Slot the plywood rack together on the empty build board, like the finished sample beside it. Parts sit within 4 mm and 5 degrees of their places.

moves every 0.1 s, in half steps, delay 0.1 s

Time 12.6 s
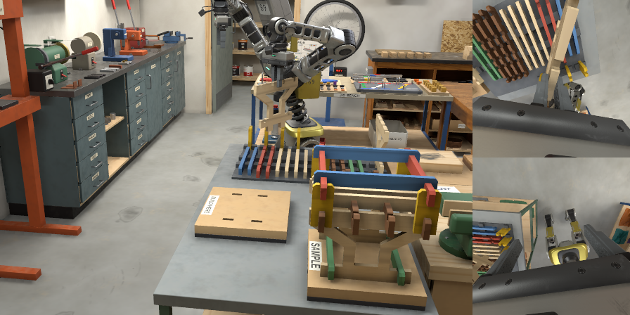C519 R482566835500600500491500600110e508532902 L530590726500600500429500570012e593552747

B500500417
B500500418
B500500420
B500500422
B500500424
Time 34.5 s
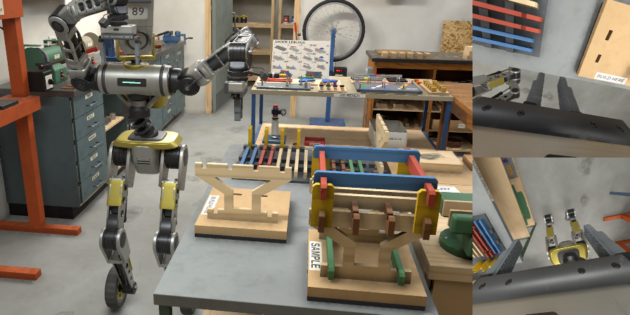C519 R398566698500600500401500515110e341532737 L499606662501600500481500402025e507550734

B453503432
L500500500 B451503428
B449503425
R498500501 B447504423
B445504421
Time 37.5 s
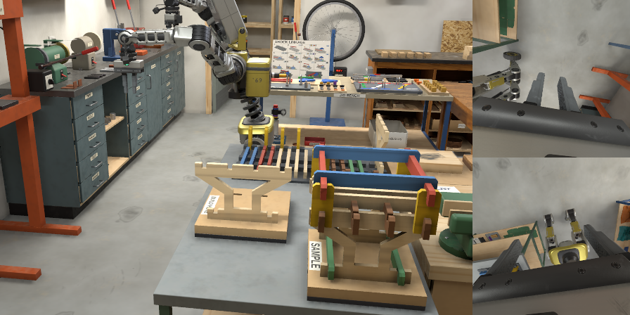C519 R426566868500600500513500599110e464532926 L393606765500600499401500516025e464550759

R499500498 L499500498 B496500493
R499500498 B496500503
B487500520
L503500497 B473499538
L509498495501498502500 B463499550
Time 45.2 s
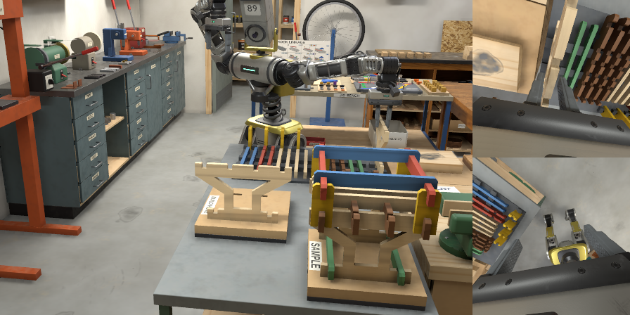C519 R481566792500600500432500574110e461532858 L631621693500600500401500514025e622576764

hold
L500500500500500500475
hold
hold
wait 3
L500474500e495490497
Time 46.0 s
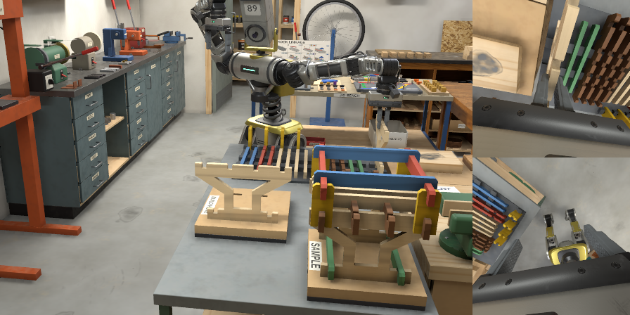C519 R481566792500600500432500574110e461532858 L631622693500600500401500514011e622576764

L500446500e488480489
L500426500
L500418500500500500500
L500414500
L500418500
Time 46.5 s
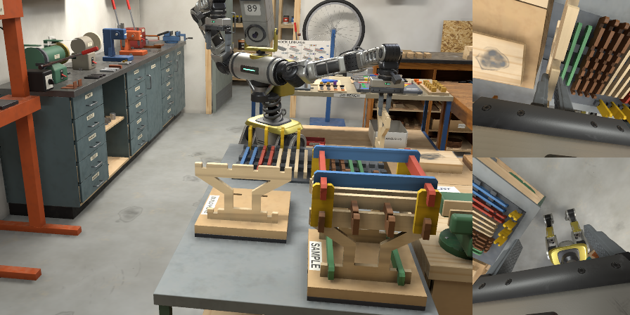C519 R481566792500600500432500574110e461532858 L631607693500600500401500514012e619571761

L500430500
L499446498
L499470498
hold
hold
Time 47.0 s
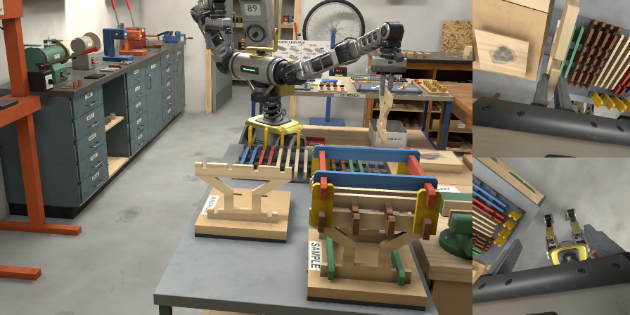C519 R481566792500600500432500574110e461532858 L631591692500600500401500514012e609562756

hold
hold
B500500496
B500500488
B499500480
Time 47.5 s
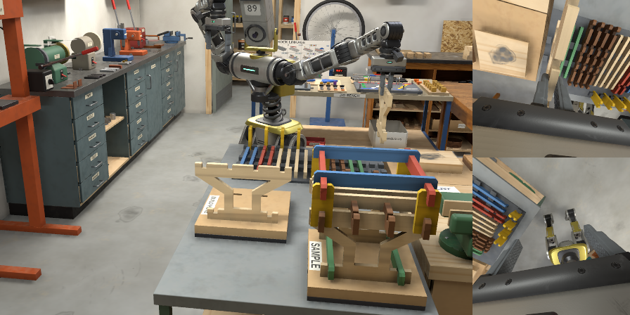C519 R480566793500600500434500575110e461532859 L629591691500600500401500515012e607562755

L497498500 B499500472
L497498500 B499500465
R498500501 B499500457
L497498500 B499500450
B499500444
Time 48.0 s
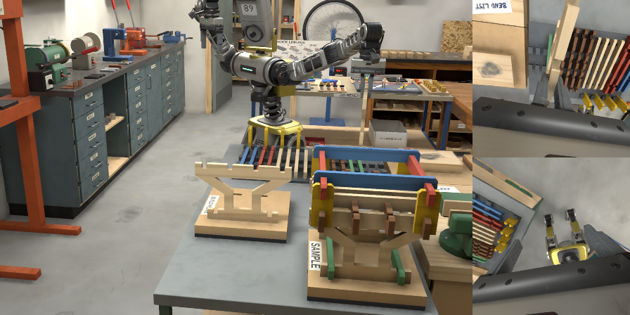C519 R472566802500600500445500584110e462532870 L604591680500600500404500530012e592562746

B499500438
B499500433
R498500501 L498498501 B499500429
B498500425
L498498501 B498500422
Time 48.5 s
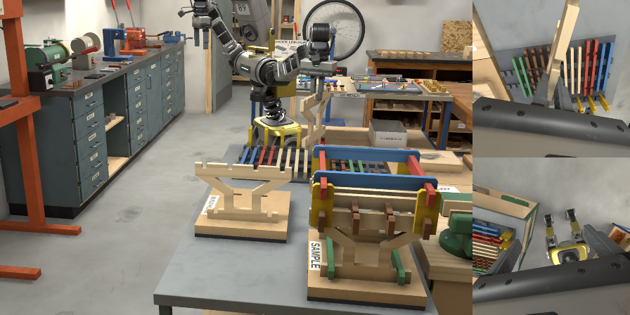C519 R461566818500600500466500594110e467532885 L562591669500600500414500551012e569562737

B498500420
B499500419
L500500500 B499501418
B498501418
B498500419
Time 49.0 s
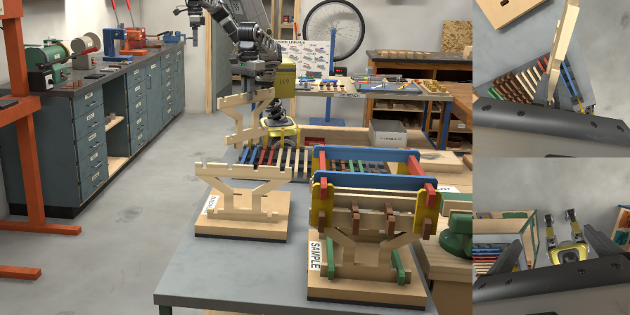C519 R453566846500600500499500600110e482532909 L498591672500600500436500577012e524562734

B498500422
B499500425
B499500428
B499500432
B498500437
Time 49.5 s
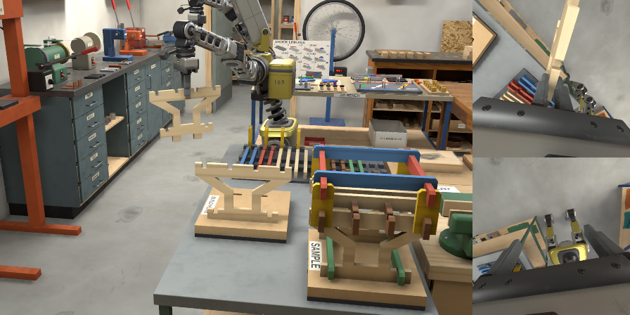C519 R454566871500600500527500596110e500532923 L448591691500600500460500592012e491562743

B499500443
L502498499 B499500450
L502498499 B499500456
B499500463
R502500499 B500500471
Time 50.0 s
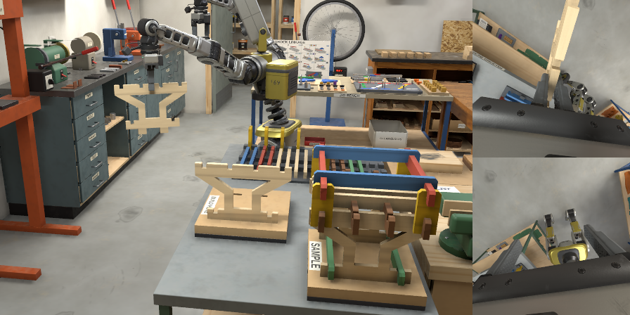C519 R458566885500600500543500590110e511532928 L421591709500600500476500597012e474562752

L502500499 B500500479
L502500499 B500500487
L503498497
B501500502
B504500508
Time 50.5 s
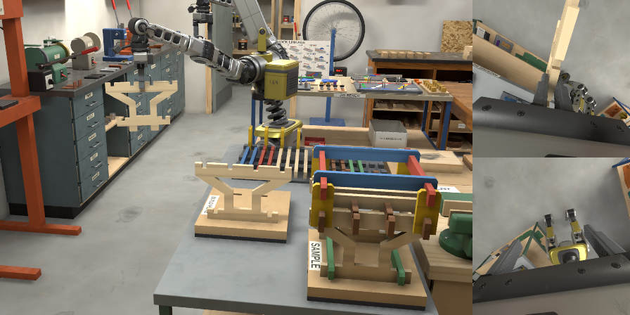C519 R460566889500600500548500588110e516532929 L414591715500600500482500598012e467562756

R499500498 B508500513
L498500501 B512500518
B516500524
L502500499 B519501529
B522501534
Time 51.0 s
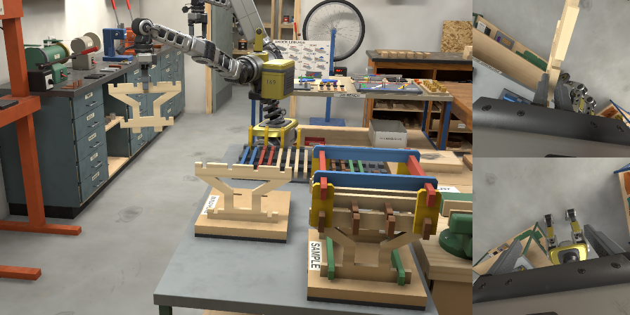C519 R453566886500600500542500591110e508532930 L418591710500600500475500597012e468563755

B525501538
B528501543
L501498502 B531501548
B534501553
B536502557
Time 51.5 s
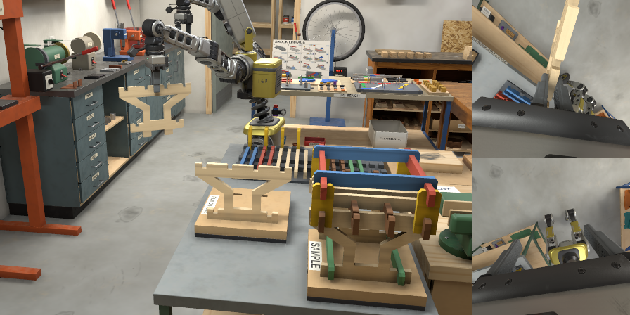C519 R433566877500600500525500597110e477532930 L432591697500600500458500591012e473563750

B539503561
B541503564
R499500498 L500500500 B543503568
B545503571
R502500499 L502500499500498500500 B547503574
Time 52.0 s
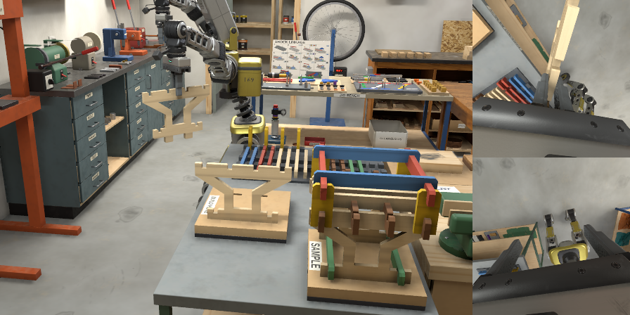C519 R413566860500600500503500600110e448532923 L452591685500600500439500579012e479563746

B549503576
B551503578
B552504580
B553504582
B553504584
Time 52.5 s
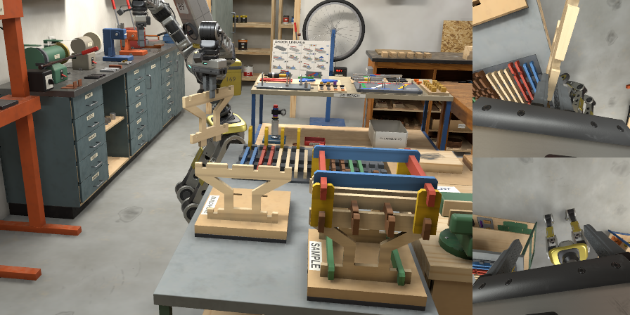C519 R390566829500600500470500595110e400532897 L484591675499600500416500554012e490563742

L501498502 B554504585
B554505585
B555505585
B555504586
B554504585
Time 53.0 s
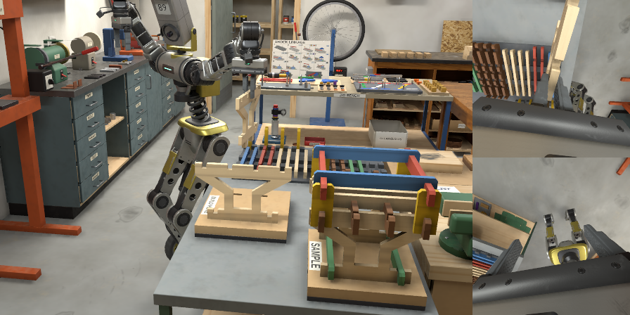C519 R379566792500600500441500581110e366532860 L517591677500600500403500524012e502563743

B553504584
B553504583
B553504582
B551504580
B550504578
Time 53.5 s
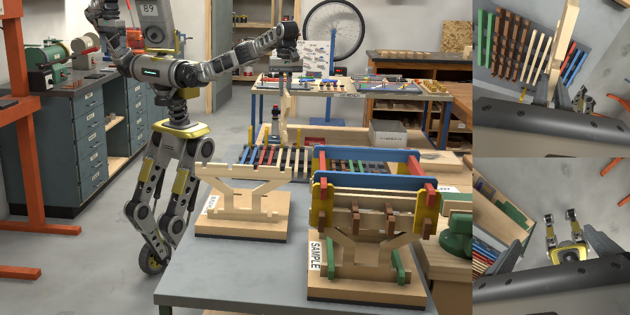C519 R380566755500600500419500558110e346532816 L547591689500600500400500493012e512563747

B548503576
B547503573
B545503570
B543503566
L500500500 B540502563
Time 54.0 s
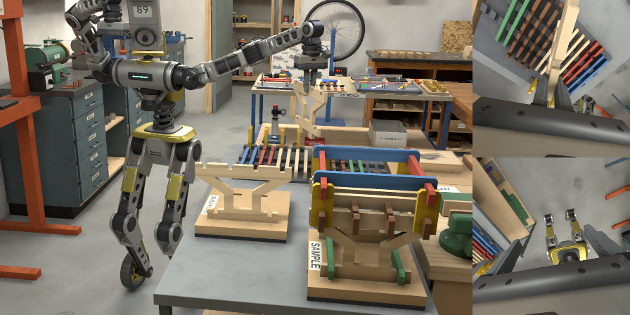C519 R389566727500600500407500536110e342532781 L567591705500600500405500468012e519563751

B538502559
L500498500 B535502555
B532502551
R500500500 B530501547
L498498501 B527501542
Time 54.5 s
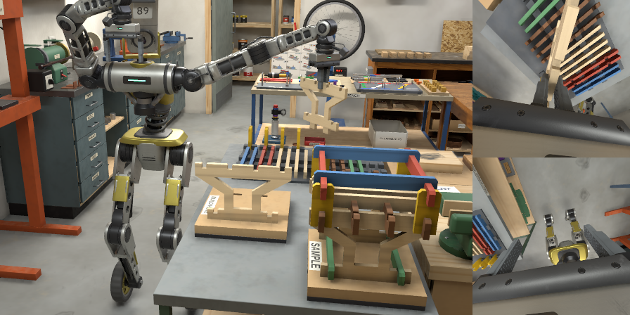C519 R403566704500600500401500514110e346532742 L582591723500600500415500447012e524563758

B524501537
L499498498 B521501532
B517500527
B514500522
L498498501 B511500517
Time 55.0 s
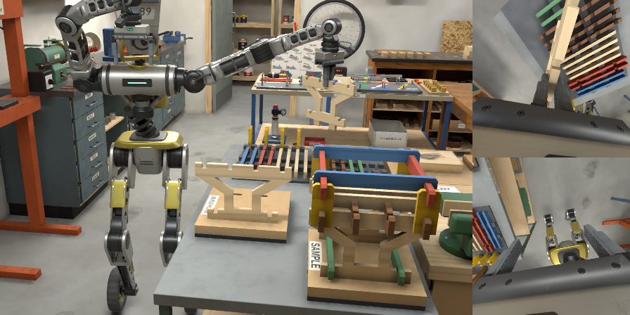C519 R412566694500600500400500502110e351532725 L588591733500600500422500438012e526563761

R497500500 L499500498500502500500 B507500512
R497500500 B503500506
hold
hold
L500498500
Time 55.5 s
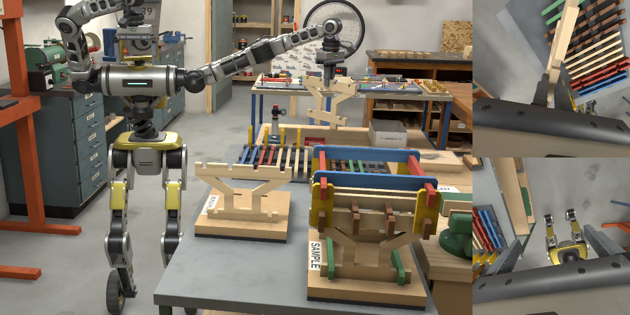C519 R414566692500600500400500500110e351532722 L589591736500600500423500437012e527563762

hold
hold
B501500501
B509500506
B522500516
B538501527
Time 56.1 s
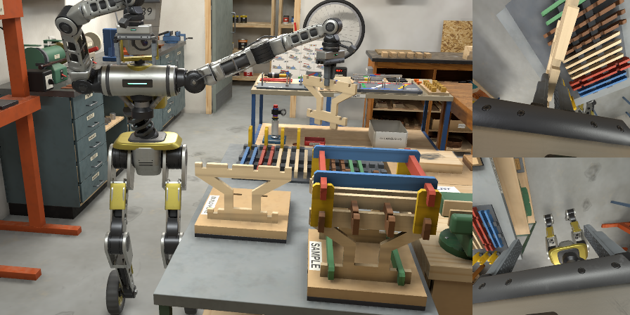C519 R414566691500600500400500499110e352532720 L589591736500600499423500436012e527563761

L500500497 B549502536
R502502496 B555502540
B555502540
B549502536
L500500500 B539501528
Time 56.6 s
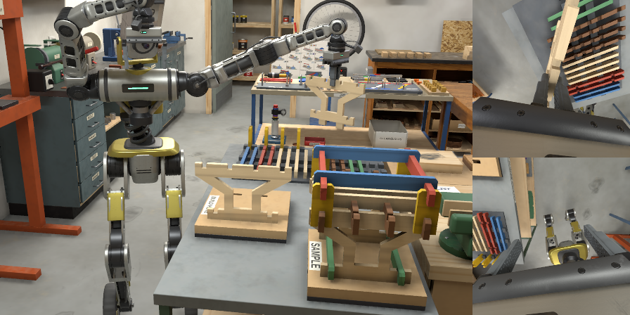C519 R427566667500600500401500486110e361532688 L594591735500600500432500427012e529563752

B524500518
L498498501 B510500506
B508500490
B518500471
R499502493 L499498493 B531499454
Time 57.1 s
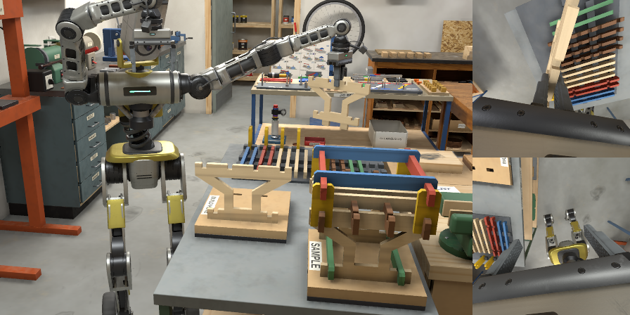C519 R433566657500600500402500482110e367532673 L597591731500600499436499423012e532563745

R498504489 L500500487 B541498443
B546497438
L499496498 B545497439
B539498446
B530499458
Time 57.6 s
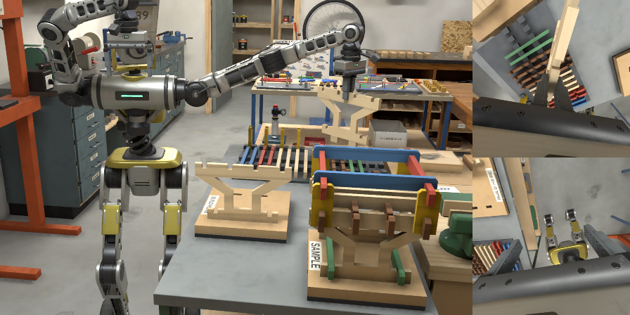C519 R417566631500600500400500502110e356532662 L593591670500600500421500438012e532563698

L500498506 B518500475
L501498507
R502498506 L504498510
L502500509
hold
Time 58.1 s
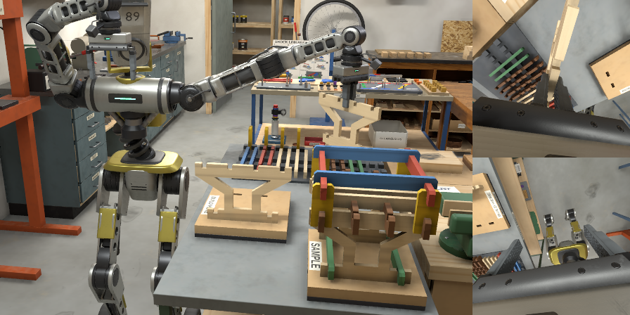C519 R410566622500600500401500511110e351532658 L589591647500600499416500445012e530563679

hold
L499498498
hold
hold
L480502489502494499500
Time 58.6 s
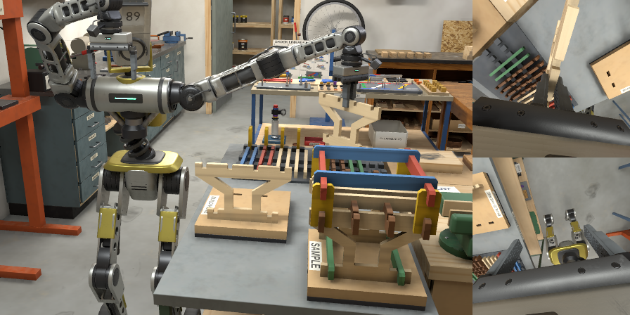C519 R410566622500600500401500511110e351532658 L589591647500600500416500445012e530563679

L459508480502488499500e503496558
L440512473502482499500e496484559
L422516467502476499500e486472554
L409520462503472500500e484474543
L407520459503472500500e488480526
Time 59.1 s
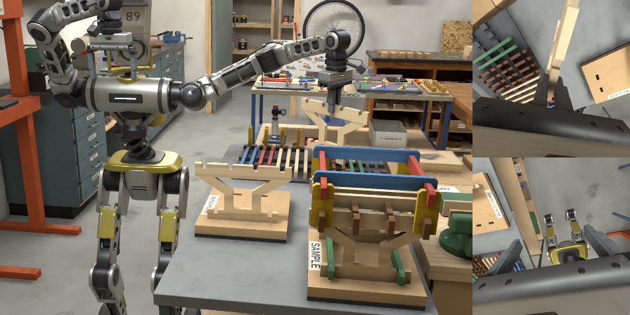C519 R410566622500600500401500511110e351532658 L574595640502600502426503433012e529560692

L408518458504472499500e489484512
L409518459503472497500e489480502
L408518458503472497500
L408518458503472500500
L408518458503472500500
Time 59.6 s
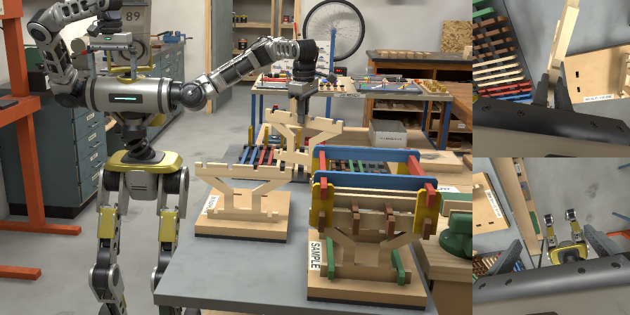C519 R410566622500600500401500511110e351532658 L548600629503600506447507416012e526554695

L410518457503472497500
L410518457503472497500
L408520458502472499500
L408520458503472500500
L411518458504472499500
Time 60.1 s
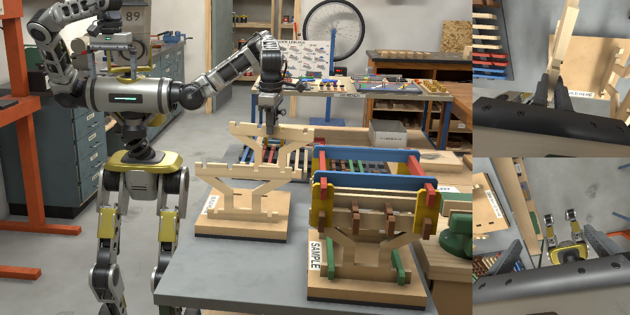C519 R410566622500600500401500511110e351532658 L521606617503599510474511404012e521548684

L427522465502478499500
L451528477500486500500
L475522487500492500500
hold
hold
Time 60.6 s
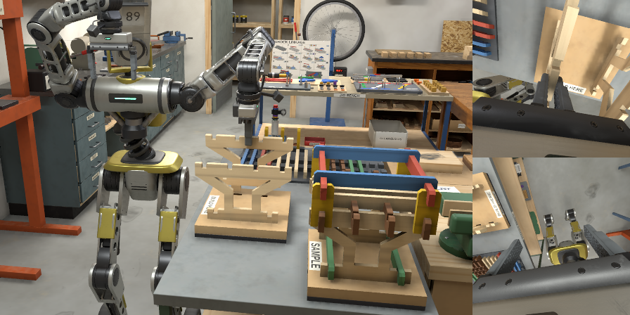C519 R410566622500600500401500511110e351532658 L509612612502599512486512402012e518545676

hold
L500500500
L501504502
L503508500
L503508500
L503508500
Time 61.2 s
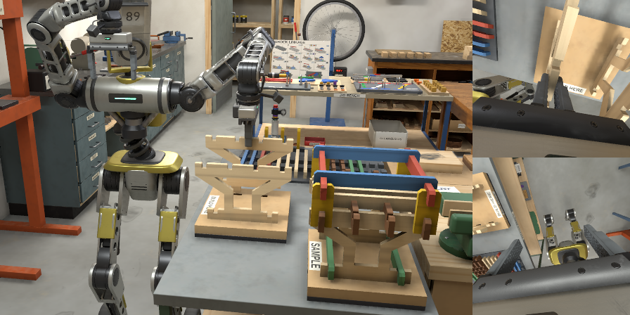C519 R410566622500600500401500511110e351532658 L510613612502599512486512402012e518546676

L503508500
L504506499
L505502496
L503500492
L499500490
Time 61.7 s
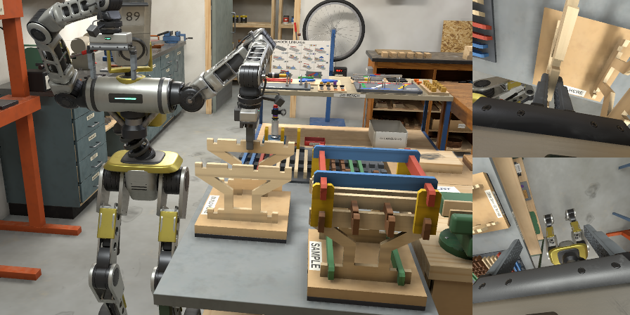C519 R410566622500600500401500511110e351532658 L511615612502599512486512402012e519547675

L498500491
L498500494497500500500
L499500498493500501500
L498500501
L500500503493500501500
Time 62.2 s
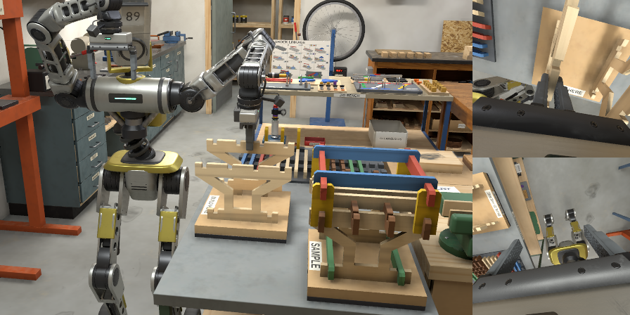C519 R410566622500600500401500511110e351532658 L510615611502599512486513402012e519546674

L500500503493500501500
L500500503491500502500
L500500503
L500500503493500501500
L500500503493500501500
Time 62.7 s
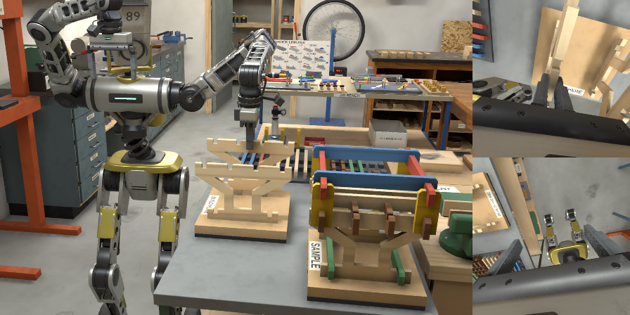C519 R410566622500600500401500511110e351532658 L510615612502600508486509401012e520547678

L500500503493500501500
L500502503493500501500
L501502504494500502500
L501502504494500502500
L501502504493500501500
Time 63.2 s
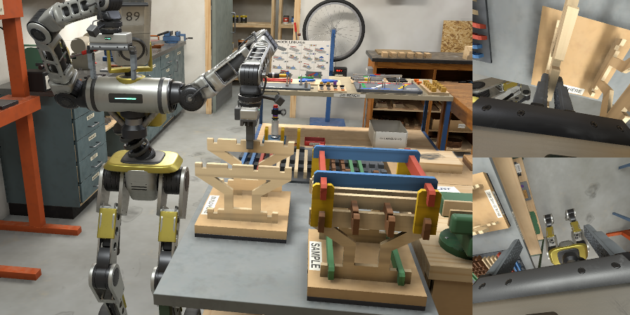C519 R410566622500600500401500511110e351532658 L511615614501600505486505401012e521548681

L500502506493500501500
L501502504
L501506504496500501500
L501508504
L501510504
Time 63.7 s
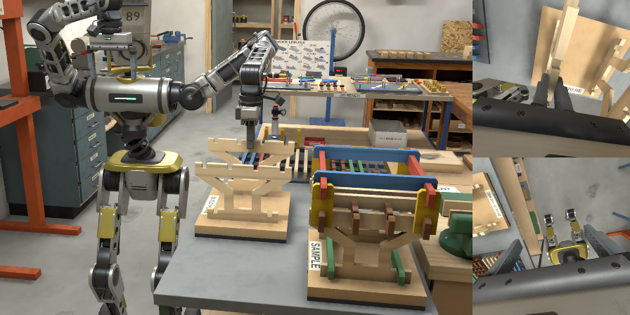C519 R410566622500600500401500511110e351532658 L511616615500600501486501401012e522549685

L500510503
L500512503
L501512502
L500512500
L500512500
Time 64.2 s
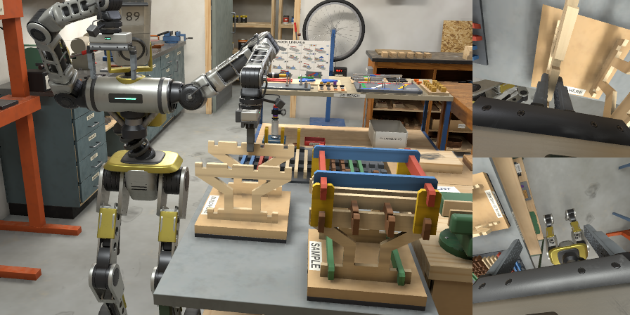C519 R410566622500600500401500511110e351532658 L511618616500600500486500401012e523550686

hold
hold
L500502500
hold
L500500500
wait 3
L500500500500500500513
hold
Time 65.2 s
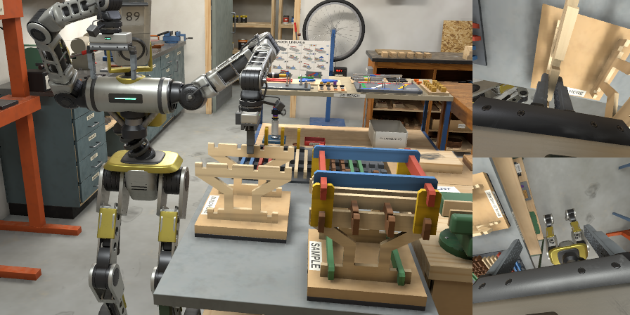C519 R410566622500600500401500511110e351532658 L511620616500600500486500401012e523550686

hold
hold
L500498500
L501476502
L504448505500502500508
L527448525500512500500
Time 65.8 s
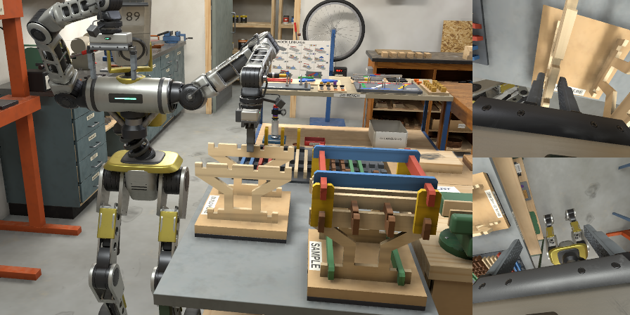C519 R410566622500600500401500511110e351532658 L511614617500600500485500401033e523549687

L553468552500526500500
L572494568500534500500
L577514574502536499500e505524570
L577526574503536497500e497518566
L575532575503536497500
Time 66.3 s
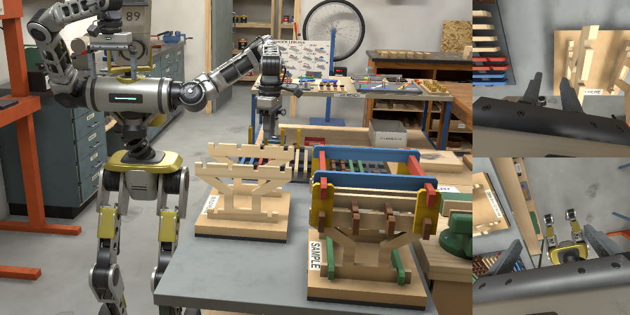C519 R410566622500600500401500511110e351532658 L527612632500600500460500408033e525554702

L575534575503536497500
L577534574502536499500
L576534572502536499500
L576534572503536497500
L576534572503536497500
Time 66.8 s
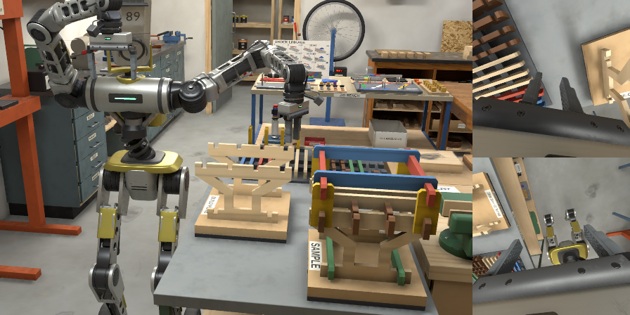C519 R410566622500600500401500511110e351532658 L548621651501600500432501427033e523560717

L576534572502536499500
L576532572500536497500
L576532572500536497500
L576532572503536497500
L576532572503536497500
